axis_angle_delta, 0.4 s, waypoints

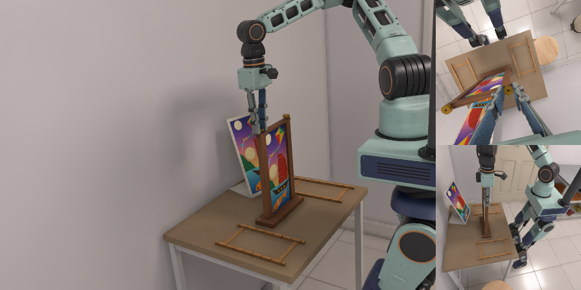R 426 93 342, 0 0 -100, 6 100 0, 23. Base. Camera -257 1105 703, 61 -72 -32, -78 -61 -12

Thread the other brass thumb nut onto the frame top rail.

position: 0.0 0.1 -0.1; rotation: 0.00 0.00 -1.00 51.5; gripper: 0.0
base: 0.0 0.0 0.0
